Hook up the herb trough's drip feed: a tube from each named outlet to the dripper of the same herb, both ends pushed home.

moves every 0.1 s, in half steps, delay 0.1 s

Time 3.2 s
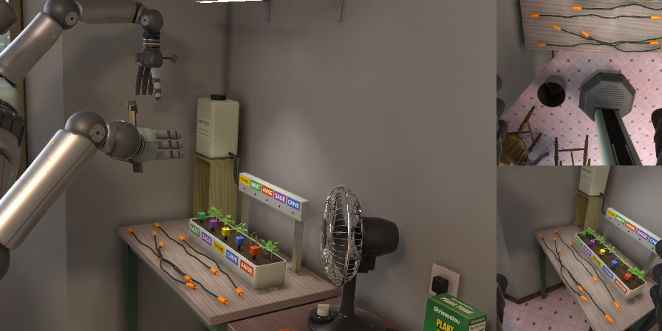C513 R444568576505528596598480500126t500425645i523574647m500574647r477574647e392597473 L423551728499600500545501411126t500576645i523426647m500426647r477426647e364491681

R496456501e501456499 L496458501e501460504
R496454501e503456500 L494456500e500460506
R496458501e503458500 L494458500e501462504
R496460501e500458500 L496460501e503462503
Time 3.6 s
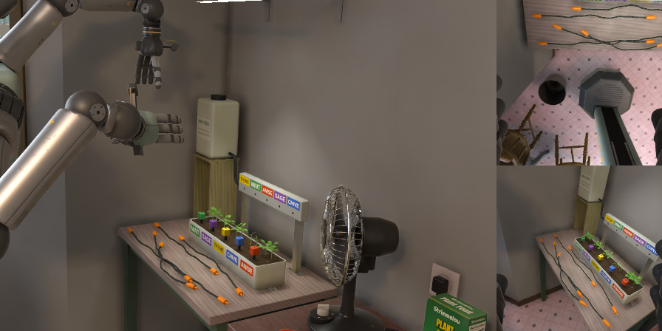C513 R444559576505528596598480500126t500425645i523574647m500574647r477574647e393587473 L423542728499600500545501411126t500576645i523426647m500426647r477426647e364482681

R497458500e500458500 L496460501e503462503
R497456500e501456499 L496458501e501460504
R496458501e501456499 L497460500e501462504
R496458501e501458499 L496460501e501462504
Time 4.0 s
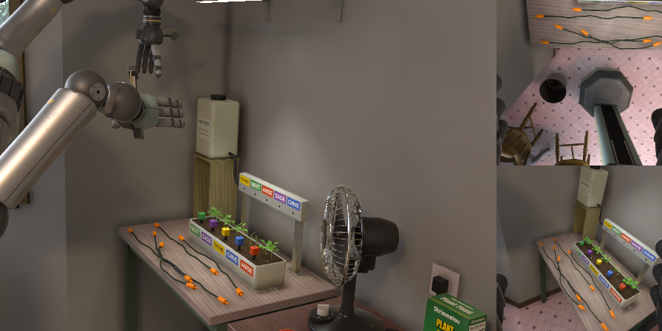C513 R444550576505528596598480500126t500425645i523574647m500574647r477574647e392578473 L423533728499600500545501411126t500576645i523426647m500426647r477426647e364473680

R496462501e500460500 L496464501e506462497
R496472501e494466500 L496474501e512466492
L496488498e509482495
R497496500
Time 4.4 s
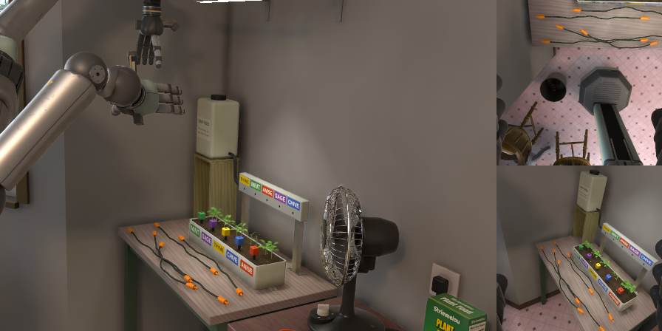C513 R444544576505528596598480500126t500425645i523574647m500574647r477574647e392570473 L423526728499600500545501411126t500576645i523426647m500426647r477426647e365464679

hold
hold
hold
hold
